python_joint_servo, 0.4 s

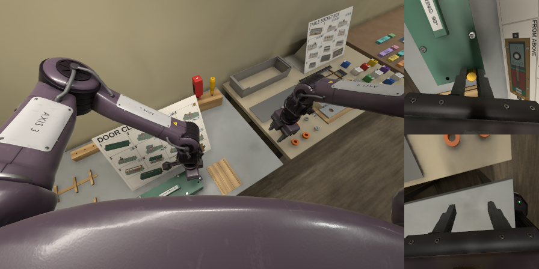R joints 90 50 -124 84 -56 4 13, 495 -341 122, 0 0 -100, -93 -37 0, 58. L joints 84 11 -128 103 -52 -15 -81, 332 41 75, 0 0 -100, 99 17 0, 18. Torso joints 926. Base. Head 0 60. Camera 124 -2 769, 49 0 -87, 0 -100 0
right.servo_j([1.570, 0.876, -2.162, 1.457, -0.980, 0.062, 0.226])
right.gripper.move(0.058)
left.servo_j([1.464, 0.197, -2.242, 1.801, -0.909, -0.257, -1.415])
left.gripper.move(0.018)
torso.move(0.926)
base.move(0.000, 0.000, 0.000)
head.move(0.000, 1.049)

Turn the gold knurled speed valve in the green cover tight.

right.servo_j([1.569, 0.876, -2.163, 1.456, -0.979, 0.062, 0.225])
left.servo_j([1.479, 0.181, -2.257, 1.800, -0.898, -0.238, -2.241])
left.gripper.move(0.000)
head.move(0.000, 1.047)
